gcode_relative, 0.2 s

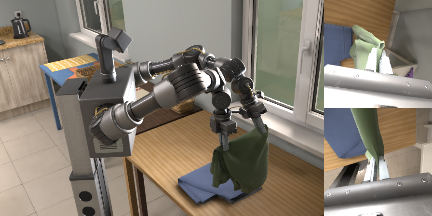R 508 -188 1081, 4 -6 -100, 51 -85 7, 8. L 679 -81 1083, 36 -28 -89, 46 -78 43, 8. Base. Camera 354 -1389 1836, -6 90 -43, 100 3 -8

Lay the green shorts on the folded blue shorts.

T1 G91 G1 X6.4 Y-19.3 Z-3.3 A-0.4 B-0.1 C1.8 S5.4
T2 G91 G1 X2.8 Y-14.7 Z-3.1 A-1.3 B-0.4 C1.8 S4.6
